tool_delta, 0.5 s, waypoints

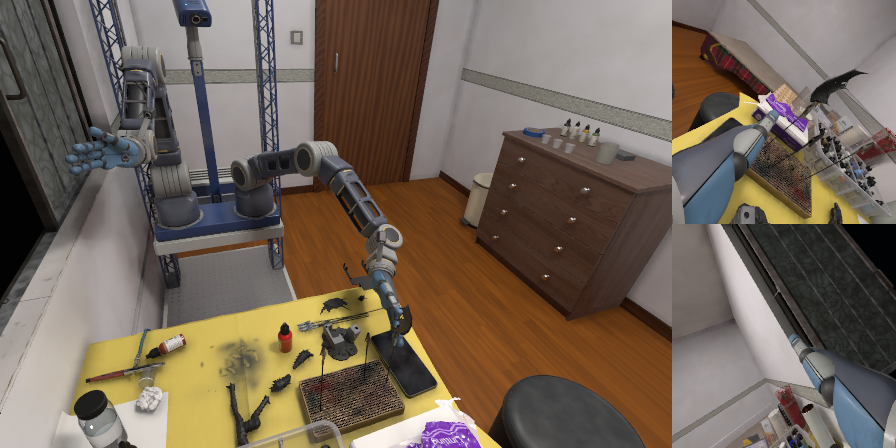R -349 246 597, 81 -2 -59, -57 -30 -77, 24, tips 47 87 62, 22 118 84, 4 129 86, -15 122 81. L 87 544 533, -70 8 -71, -69 -34 64, 23, tips 47 -87 62, 22 -117 86, 3 -129 86, -15 -121 82. Camera 1393, 2 52 85, 100 -4 0

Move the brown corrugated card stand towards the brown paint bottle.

R398523567492468524501t500500500i500502497m500500500r500499500 L500500500500500500501t501500500i500497496m500500500r500500500
